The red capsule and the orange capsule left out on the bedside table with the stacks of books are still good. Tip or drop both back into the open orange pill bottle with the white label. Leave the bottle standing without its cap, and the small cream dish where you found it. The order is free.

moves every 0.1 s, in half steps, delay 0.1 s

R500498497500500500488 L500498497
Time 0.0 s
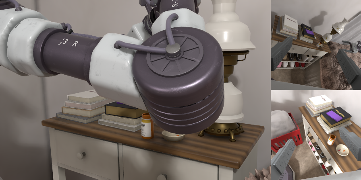C510 R499511436463548580581474553104e512512331 L350483469588522541547458422104e259508402

R503504502499504502500
R509514511496512502478
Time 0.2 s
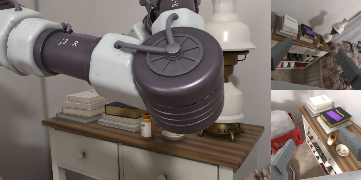C510 R499511436464548580582475552098e512512331 L350483469588522541547458422104e259508402

R515524523495522504500
R521532532493530507481
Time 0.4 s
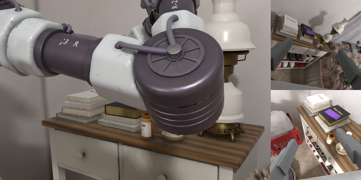C510 R501513439469550581586477546082e513513332 L350483469588522541547458422104e259508402

R526540536491534509500
R528542537490536507483
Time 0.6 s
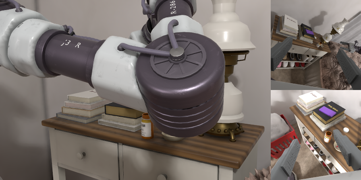C510 R502516442475551582590481539072e513513332 L350483469588522541547458422104e259508402

R529542535490536507500
R527542534490536507483
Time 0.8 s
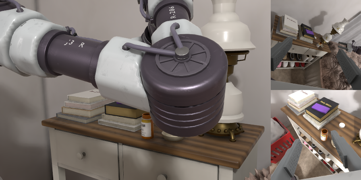C510 R506521446484553583595484528062e514514334 L350483469588522541547458422104e259508402

R527542534490536507500
R527542534490536507484e523490541
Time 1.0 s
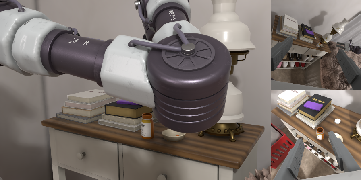C510 R509527451495557582599489513049e517513339 L350483469588522541547458422104e259508402

R526538529490536507500e523484543
R524534525490538507483e525466545
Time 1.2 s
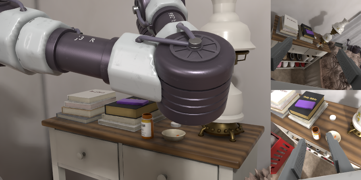C510 R511530454502559581600492504041e518512341 L350483469588522541547458422104e259508402

R520530520488538506500e528452547
R519530518488536506500e527444556
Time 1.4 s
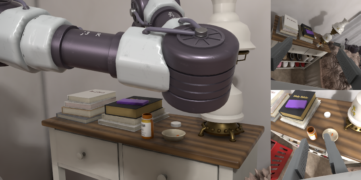C510 R515535457513563576599495488027e522507348 L350483469588522541547458422104e259508402

R518530516490536507500e523438558
R520530514490536507500e522436562
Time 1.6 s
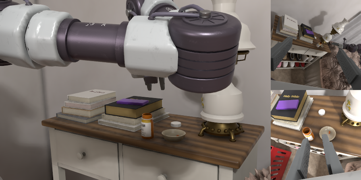C510 R516537458519566573598496478027e523504351 L350483469588522541547458422104e259508402

R518534516490534507500e518442572
R518542520491532506500e515452579
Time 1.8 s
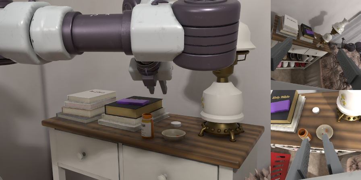C510 R519542461527570566593499463027e526494360 L350483469588522541547458422104e259508402

R521558530494526505500e509466570
R525578537495520504500
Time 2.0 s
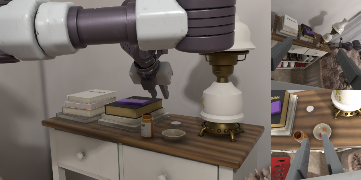C510 R520546463531572562590499456027e527492364 L350483469588522541547458422104e259508402

R526592536495516504500
R523594529496514502500
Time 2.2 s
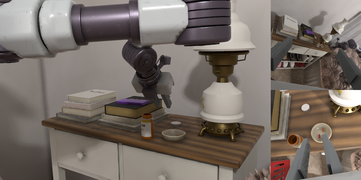C510 R524558468534574558586500449027e528491374 L350483469588522541547458422104e259508402

R518578520497512500500
R511558513499508502500
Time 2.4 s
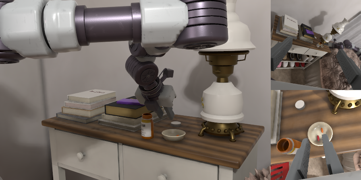C510 R526567471537575555583500445027e528492380 L350483469588522541547458422104e259508402

R505532506499504502500
R503510500500502500500
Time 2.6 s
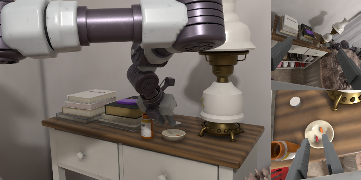C510 R527571472537576554582500443027e528492382 L350483469588522541547458422104e259508402

hold
hold
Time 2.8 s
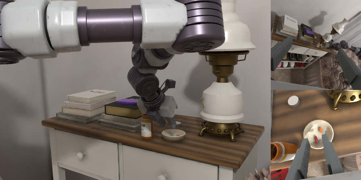C510 R527571472538576554582500443027e528492382 L350483469588522541547458422104e259508402

hold
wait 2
R497496498
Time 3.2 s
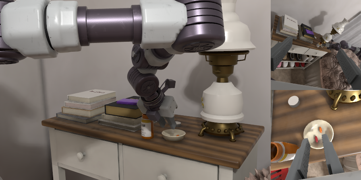C510 R527571472538575554582500443027e528492382 L350483469588522541547458422104e259508402

hold
hold
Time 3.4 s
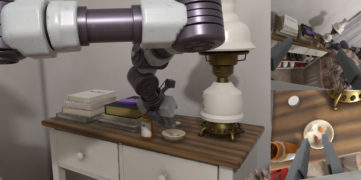C510 R527571472538575554582500443027e528492382 L350483469588522541547458422104e259508402

hold
R506510512498500503488
R514524522495500504500
